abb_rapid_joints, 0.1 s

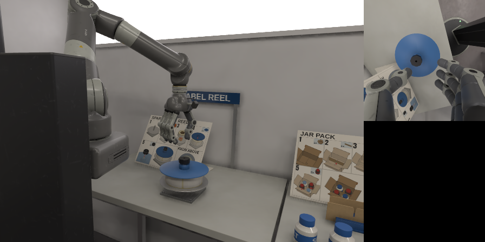R joints -43 42 -87 130 32 70 123, 404 -185 257, 1 0 -100, -79 61 -1, 60, tips 0 -43 176, 30 39 178, 0 40 179, -30 40 178. Torso joints 916. Base. Camera -520 -443 484, 95 25 -17, 26 -96 2
MoveAbsJ [-42.6,42.2,-87.1,129.6,31.9,70.4,123.1], vmax, fine, tool0;
g_MoveTo 60.1;
Set_thumb [0.0,-42.9,175.8];
Set_index [30.3,39.5,177.7];
Set_middle [0.0,40.5,178.5];
Set_ring [-30.3,39.7,178.0];
Set_torso [916.1];
Set_base [0.0,0.0,0.0];

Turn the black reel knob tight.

MoveAbsJ [-45.4,39.6,-89.3,130.6,28.5,69.8,119.2], vmax, fine, tool0;
g_MoveTo 60.2;
Set_thumb [0.0,-43.6,175.7];
Set_index [30.3,39.6,177.7];
Set_middle [0.0,40.3,178.6];
Set_ring [-30.3,40.2,178.2];
Set_base [0.1,0.0,0.0];
